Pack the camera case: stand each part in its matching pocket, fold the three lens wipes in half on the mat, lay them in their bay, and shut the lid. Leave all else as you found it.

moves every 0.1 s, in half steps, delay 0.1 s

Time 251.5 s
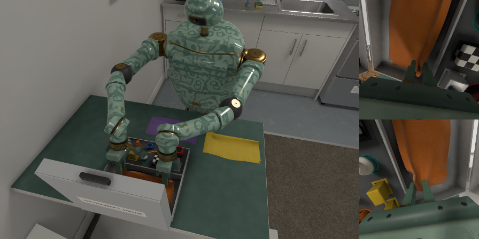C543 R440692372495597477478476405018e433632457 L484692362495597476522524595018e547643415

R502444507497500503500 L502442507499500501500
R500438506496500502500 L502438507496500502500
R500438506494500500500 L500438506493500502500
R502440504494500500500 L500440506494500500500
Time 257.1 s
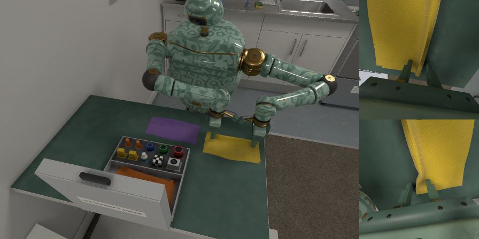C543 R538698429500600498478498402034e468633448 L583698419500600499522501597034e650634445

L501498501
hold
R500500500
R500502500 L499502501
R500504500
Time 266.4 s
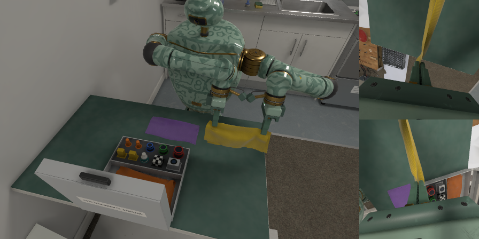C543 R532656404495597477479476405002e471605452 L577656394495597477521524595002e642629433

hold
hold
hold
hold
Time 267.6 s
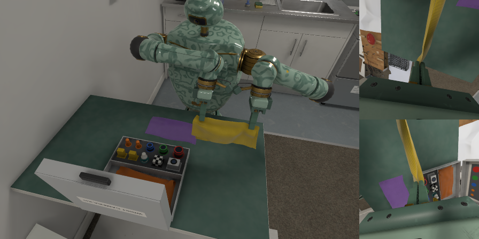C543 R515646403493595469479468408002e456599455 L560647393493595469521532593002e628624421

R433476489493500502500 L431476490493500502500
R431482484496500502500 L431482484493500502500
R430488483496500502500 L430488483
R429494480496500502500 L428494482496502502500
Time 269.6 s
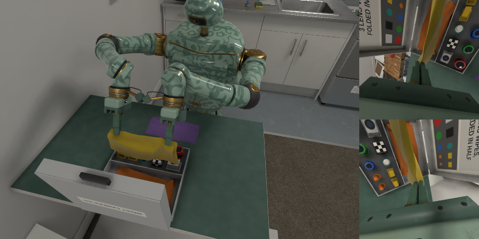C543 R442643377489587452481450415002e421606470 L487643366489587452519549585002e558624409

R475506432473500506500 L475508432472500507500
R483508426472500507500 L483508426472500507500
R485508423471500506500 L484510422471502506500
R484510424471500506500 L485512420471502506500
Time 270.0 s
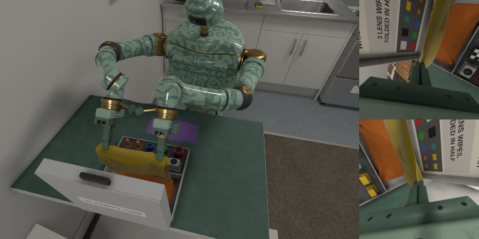C543 R436645360485574435484433427002e424614464 L480646349486575435517567573002e551627412

R484512424471500506500 L485514423472500507500
R487518427473500506500 L487522427475500507500
R489526434479500506500 L489528434479502506500
R493526451485500502500 L493526448483502504500
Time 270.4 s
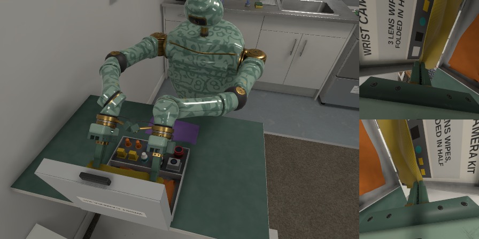C543 R432649346482563424486422439002e429620460 L477650335483563424514578561002e548629413

R495520466487500502500 L496520465487500502500
R499508483 L499510483
L502504494
hold
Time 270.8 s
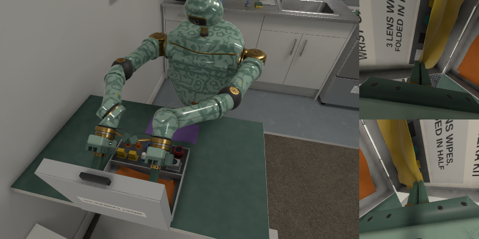C543 R431653339481557420487418444002e436626456 L476653329482557420513582556002e544630415

hold
hold
hold
hold
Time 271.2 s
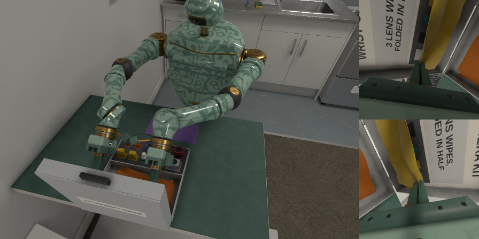C543 R431653339481557420487418444002e436626455 L476653329482557420513582556002e544631415

hold
hold
hold
hold
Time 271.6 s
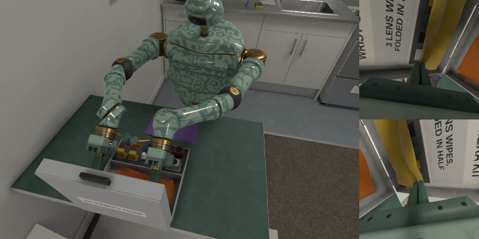C543 R431653339481557420487418444002e436626455 L476653329482557420513582556002e544631415

hold
hold
hold
hold
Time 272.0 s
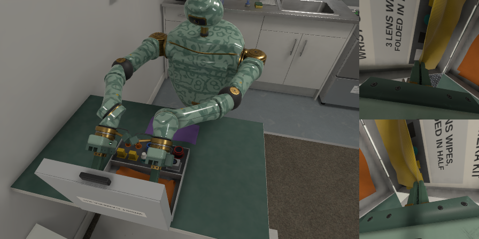C543 R431653339481557420487418444002e436626455 L476653329482557420513582556002e544631415

hold
hold
hold
hold
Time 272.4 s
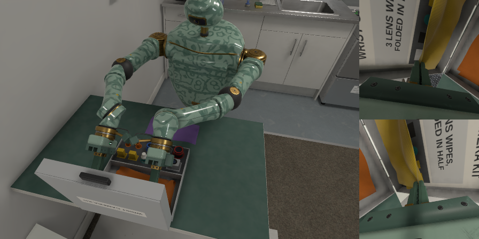C543 R431653339481557420487418444002e436626455 L476653329482557420513582556002e544631415

hold
hold
R500500500
R500506500 L500506500
R503514500 L500516500
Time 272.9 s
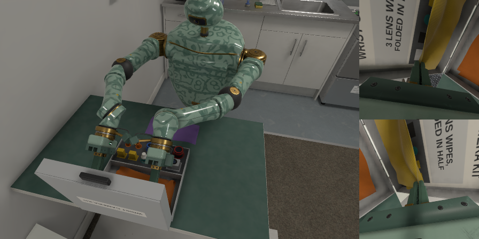C543 R431653339481557420487418444002e436626455 L476653329482557420513582556002e544631415

R503526500501500499500 L500528503
R504534501503500500500 L500534503503500500500
R505536507506500500500 L502536507506500500500
R505536512507500498500 L504534514508500499500
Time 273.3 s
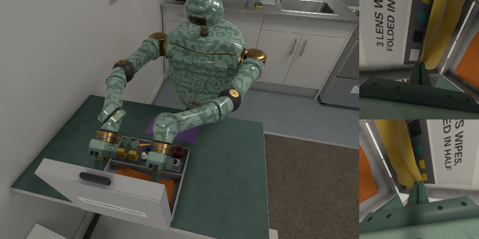C543 R431658339482558421487419443002e437628455 L476659329482558421513581557002e544633416

R506532521510498498500 L506532521510500498500
R507532528513498498500 L507532528513500498500
R508532531515500495500 L508530531515500498500
R509530532518500495500 L508530531518500495500
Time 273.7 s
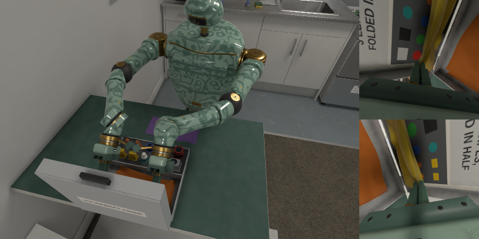C543 R433666343483564425486423437002e434630456 L477667333483564425514577562002e546637414

R508530534520500496500 L509530532521500494500
R506530535521500494500 L506530535521500494500
R509530535522500496500 L508530534522500496500
R508528534522500496500 L508530534522500496500
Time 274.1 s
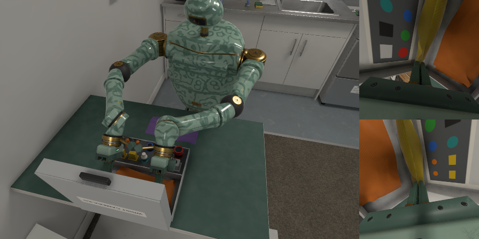C543 R434673350486574435483433427002e432631457 L478674340485575435517567573002e547640414

R509528535524500494500 L509530535522500496500
R509528535524500494500 L508530536522500496500
R508528534522500496500 L509530535524500494500e495498503
R509530535522500496500 L508530534522500493500
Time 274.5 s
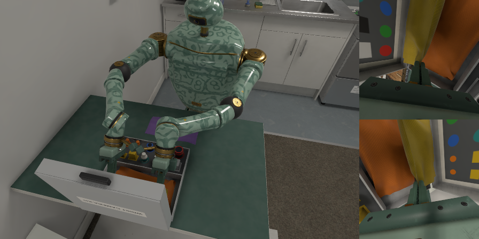C543 R436680357488585448481447417002e432630457 L480680347488585448518553583002e547642415

R508528536521500494500 L506526535521500494500
R508528536521500494500 L508528536522500496500
R506528535522500496500 L509528535522500496500
R508528534522500496500 L508528534521500494500
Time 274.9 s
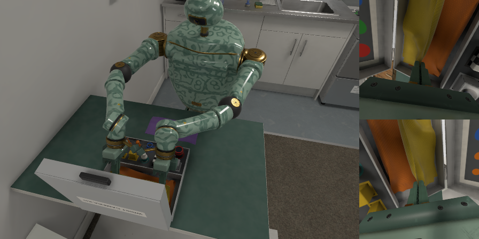C543 R438686364492592462480462410002e433631457 L482687354491592463520538590002e546643415

R507522528518500495500 L507522528517500496500
R506514521514500496500 L504514522513500498500
R502506513 L502506513507500498500
hold
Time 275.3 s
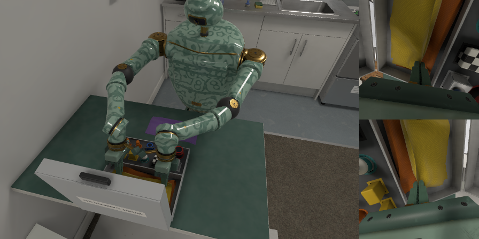C543 R439692370495597475479475406002e436632455 L483692360494597475521526594002e545644416

hold
hold
hold
hold
R501498501500500500516 L501498501500500500516
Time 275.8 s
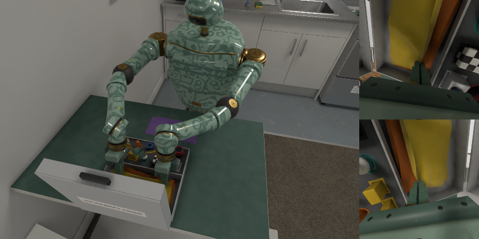C543 R439692370495597476479476405002e436632456 L483692360495597476522525594002e544644417

hold
hold
hold
hold
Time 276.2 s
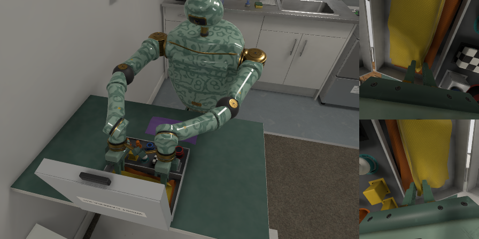C543 R439692370495597476479476405018e436632455 L483692360495597476522525594018e544644417

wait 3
R500486503 L502488504
R500472506 L502472507
R501456511 L502456510
R502448513499500501500 L502446510499500501500
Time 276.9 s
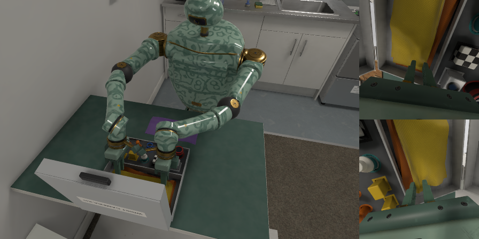C543 R439688371495597476479476405018e435631456 L483689361494597476522525594018e545643416

R502442510496500502500 L502442510496500502500
R502440507494500500500e480476514 L503440508494500500500
R502440507494500500500 L502440507494500500500
R502442507494500500500 L502442507494500500500
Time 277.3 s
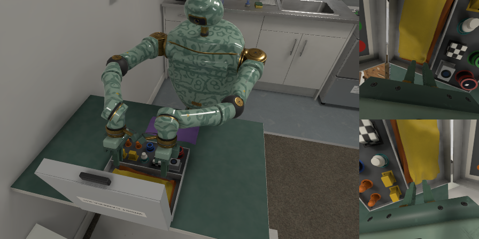C543 R439676373494596473479472406018e430624459 L484676363494596473521528594018e548640414

R502454507496500502500 L502454504
R502466504 L502466504497500500500
R501482501 L500482503
hold
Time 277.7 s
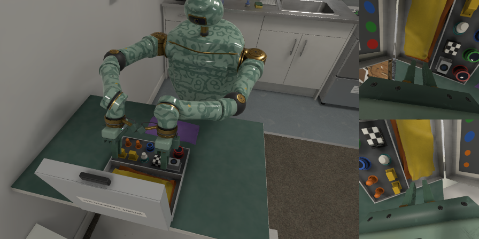C543 R439667374493595471479470407018e428619461 L484667364493595470521531593018e549636413

L499498501
hold
R500498503497500500500
hold
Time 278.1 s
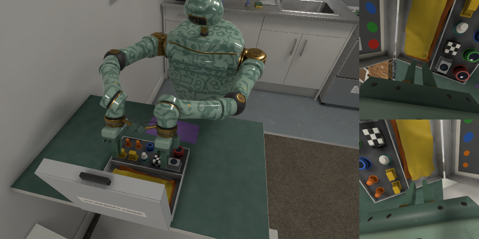C543 R440667374493595471479470407018e428619461 L484667364493595470521531593018e549635413

R499498501500500500500
L503498503
hold
hold
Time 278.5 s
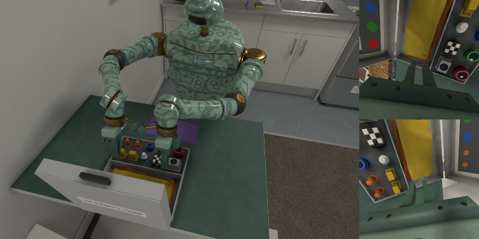C543 R439666374493595470479469407018e427619461 L484667364493595470521531593018e549636413

hold
R508498518503500500516 L507498519503500500516
R515498540504500498500 L514498539506500500500
R522496562507502498500 L522496560508500499500e539508483
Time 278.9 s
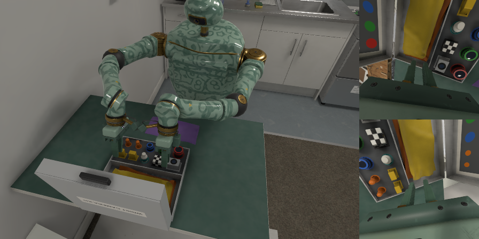C543 R441666378494596472479471407034e424618463 L486667368493596472521529593034e552637412

R527496578510502498500 L527494578510500498500
R531496586513500498500 L532494584511500496500
R531496586513500498500 L532494584513500498500
R531498586512500495500 L532496584514500496500
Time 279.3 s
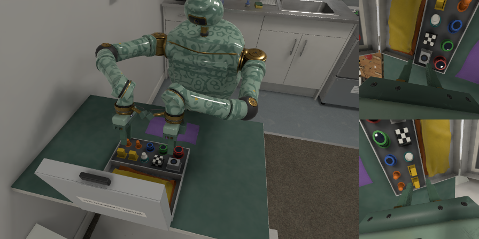C543 R446666393494597478478477405034e418616469 L491666383494597477522523595034e560638409

R532500587512500495500 L532498584514498496500
R532504587513500498500 L532502584514498496500
R532508584513500498500 L532506584511500496500
R532510584510500498500 L532510584511500496500e525494496
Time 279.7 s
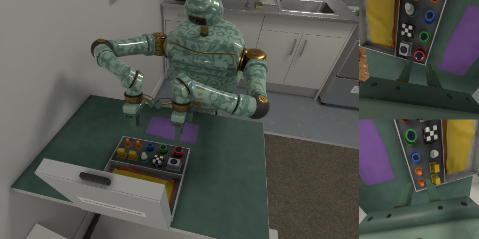C543 R453667411496599485478485404034e411614476 L498667401496599486521515597034e568633407

R531514583510500498500 L532514584510500498500
R531516583510500498500 L531518583510500498500
R532518582508500497500 L530518580508500497500
R532520582508500497500 L532520582508500497500
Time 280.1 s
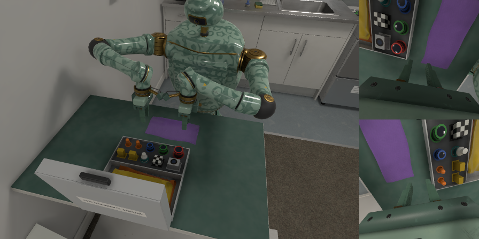C543 R460670428498600491478491403034e407615481 L504670418497600491522509597034e574633406

R531520583510500498500 L531520583510500498500e506506500
R532520584510500498500 L531520583510500498500e503510500
R530518580510500498500 L530518580508500497500e497508500
R525514565 L525514565507500498500
